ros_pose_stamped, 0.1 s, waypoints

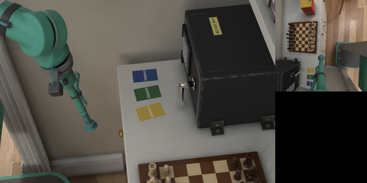R -121 -422 1098, -9 -20 -97, -21 96 -18, 40. Camera -790 -514 2021, 64 -3 -77, -10 -99 -5
pose: {position: {x: -0.1211, y: -0.4221, z: 1.0977}, orientation: {x: 0.102, y: -0.988, z: 0.097, w: 0.056}}
gripper: {position: 0.0400}

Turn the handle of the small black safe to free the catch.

pose: {position: {x: -0.1121, y: -0.4393, z: 1.0891}, orientation: {x: 0.129, y: -0.980, z: 0.134, w: 0.074}}
